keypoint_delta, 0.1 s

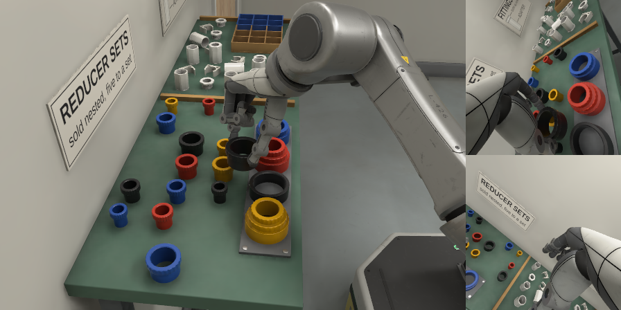R 88 154 784, 0 100 0, -100 0 2, 104, tips 9 -10 133, 25 112 135, 7 113 135, -11 113 131. L 15 387 532, -25 96 -13, 48 1 -88, 33, tips 13 -16 134, 16 -81 135, 7 -48 68, -11 -47 60. Camera 469, 0 61 79, 100 0 0

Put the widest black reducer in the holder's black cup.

R500500500500500500500500500 L533511479495500512509500486t502473495i503526493m500500500r500500500
